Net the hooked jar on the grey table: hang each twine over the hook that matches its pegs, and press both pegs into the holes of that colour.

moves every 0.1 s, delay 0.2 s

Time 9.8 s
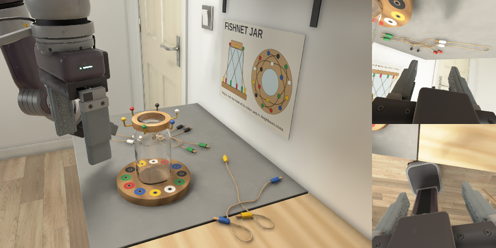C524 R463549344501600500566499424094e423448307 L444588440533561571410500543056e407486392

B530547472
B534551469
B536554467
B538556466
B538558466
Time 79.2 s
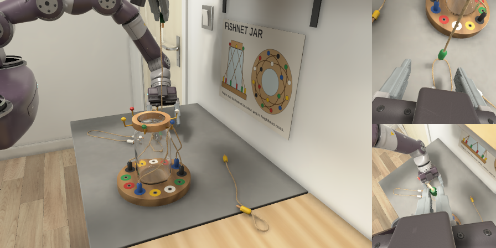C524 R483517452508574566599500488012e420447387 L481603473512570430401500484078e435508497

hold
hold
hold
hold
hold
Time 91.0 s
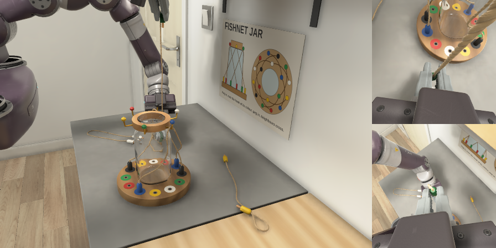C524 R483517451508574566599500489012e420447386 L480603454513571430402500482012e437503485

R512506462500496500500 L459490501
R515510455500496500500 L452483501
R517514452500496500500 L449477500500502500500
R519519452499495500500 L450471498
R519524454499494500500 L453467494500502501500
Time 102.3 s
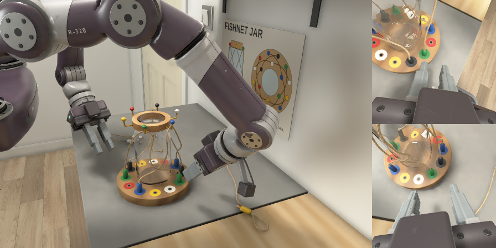C524 R505598400459576551576497565056e478508373 L446597422546573449425502434023e422486451

R509503529499491486500 L493494515
R510503532499490485500 L493493515
R510503534499489485500 L492493514
R509503536499489485500 L493493512
R508503537499490485500 L492493511
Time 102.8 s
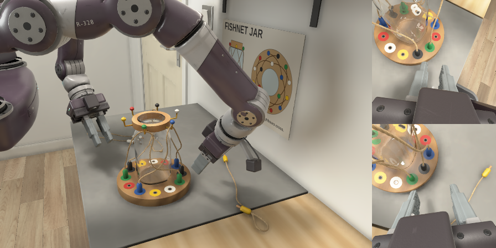C524 R510600415469584543561483577056e477506385 L444594429546573449425502434023e421483458

R505503539499490485500 L492492510499501501500
R502503540499489484500 L492492508
R499502541499489484500 L494493507
R496501542499489485500 L495494507500500501500
R492501542498490485500 L496494506
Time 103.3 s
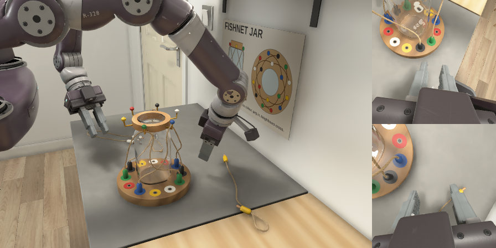C524 R513603436485592537537471588056e473502400 L440590434545573448424500435023e419479464

R490500540498490484500 L497495506500500501500
R487500538498490484500 L497496505
R485500536498490485500 L498497505500500501500
R484499534498490485500 L498497506
R483500531498490485500 L497497506
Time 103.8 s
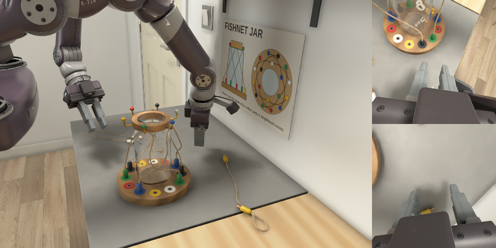C524 R508604457505594532510467594056e464498415 L439588437543574448424499435023e417476468

R482499528498490484500 L496497506500501500500
R482499526498490484500 L495497506
R482499525498490485500 L494497506
R483499524498489485500 L492497506501501499500
R482500522498489485500 L491497506
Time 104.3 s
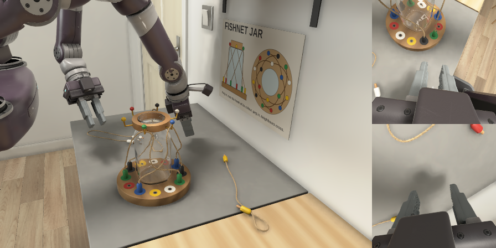C524 R499604473526591532483472594056e453495427 L437587441543574448424499436023e415475472

R481499521499490485500 L491496506501500498500
R481499521499490485500 L490495506501500498500
R480499520499489485500 L488495506500500498500
R480499519499489485500 L486496506
R480498520499489485500 L484496505
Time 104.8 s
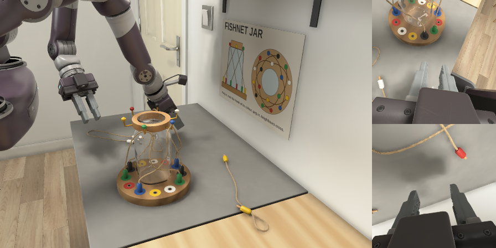C524 R489604485543582537457483589056e443496436 L432584445545573448423502436023e412474477

R479499519500489485500e489505510 L484496505e487497509
R480499517500490487500 L485496504500499500500e485497508
R482498515500492488500 L487497504500498500500e487498507
R486498511500494491500e491505507 L491498502e492499505
R490499507501496494500 L495499500
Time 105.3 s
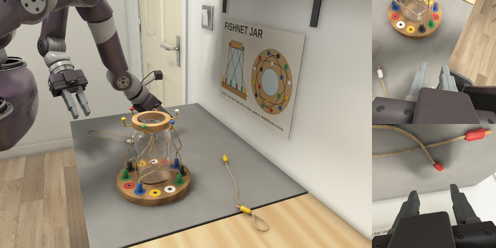C524 R478604495555570545439497579056e433500443 L424583448546573449424502435023e406472481

R495499503501498497500 L499499499
hold
hold
hold
hold
hold
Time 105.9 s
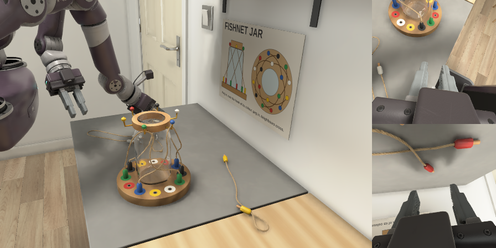C524 R476603497557567548436500577056e431501445 L423583448546573449424502435023e405472482

R500499498 L500500498
L500500497
R500499498
hold
L499499499
R500500499500500500472
R502502500
R504506501
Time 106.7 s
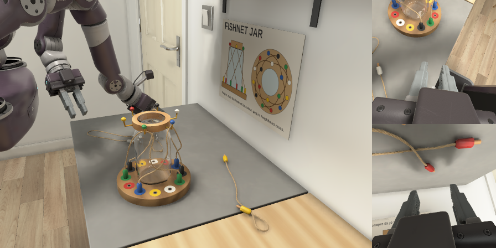C524 R476603497557567548436500577056e431501445 L423583448546573449424502435023e405472481

R506512502500501500500
R507518503500502500500
R507521503500502500500
R504522501500502500500
R501517499
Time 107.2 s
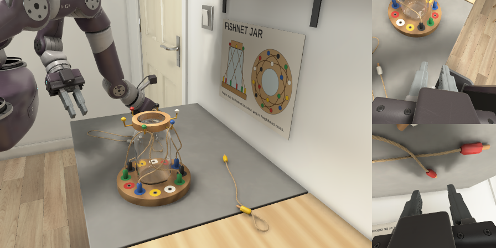C524 R479610498558567546437500578028e433509447 L423583448546573449424502435023e405472481

R500510499
R499504499
R499501498
hold
hold
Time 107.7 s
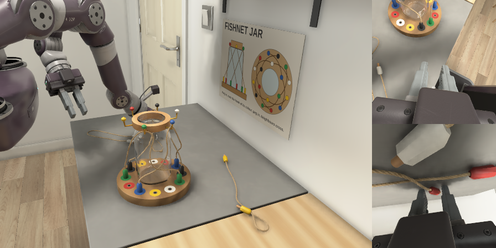C524 R480617499558567545438500579028e433515448 L423583448546573449424502435023e405472481

R500500499
R500500500501499499472
hold
hold
hold
hold
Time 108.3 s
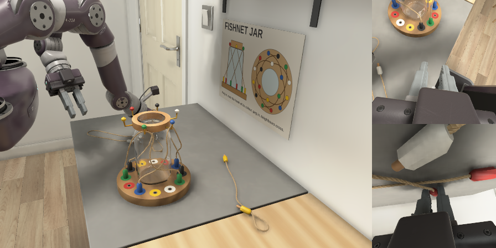C524 R480617499559566546438500578012e433515448 L423583448546573449424502435023e405472481

hold
hold
R500494499
R500486499500501501500
R501477498501502503500 L500500500
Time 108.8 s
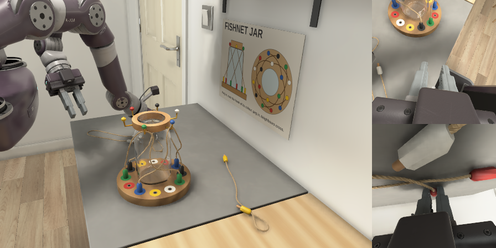C524 R480617499559566547438500578012e433514447 L423583448546573449424502435023e405472481

R503471498502503505500 L502501502e499502503
R505471498504506508500 L505503505499500500500e499504505
R506473498506509512500 L508505507e501505508
R504472499507510514500 L508506507500501500500e503506508
R503470499507510515500 L507506507500502500508e505506508
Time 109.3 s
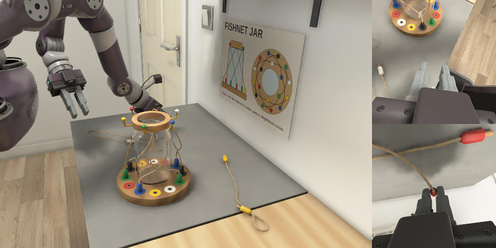C524 R482605498555570546444491582012e435501443 L424584450546572448424501435023e405474484

R499469500508510515500 L505506505500502501500e506506508
R496468500508509515500 L504506504500502502507e506505507
R494468500507509515500 L503506503500503502500e505505505
R491467501507509516500 L503506503500503502508
R488466501507508516500 L502506502500503502500
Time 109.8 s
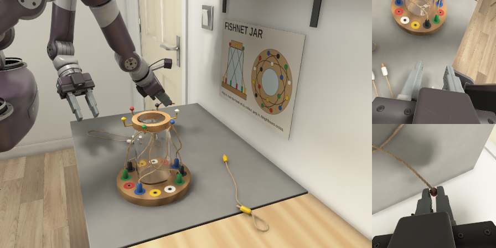C524 R482587499542578547467465588012e435486436 L428588454542573445421499438038e408477488

R486465501507508516500 L502506502500503502509
R484464501507509516500 L501505501500503501500
R482463501507508516500 L501504501500503501510
R481461501507508516500 L501503501501503501500
R481458500507508516500 L500503500501503501511
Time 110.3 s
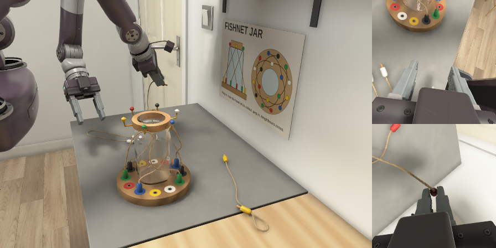C524 R475570500528581551492449586012e431473427 L429591455537573443418496443065e411480490

R481456499507509516500 L500503500
R483454498506509516500 L499502500500501500500
R485451496506509516500 L498501500500501500500
R487450494506509516500 L498501500500501500500
R491449491506509515500 L498501500
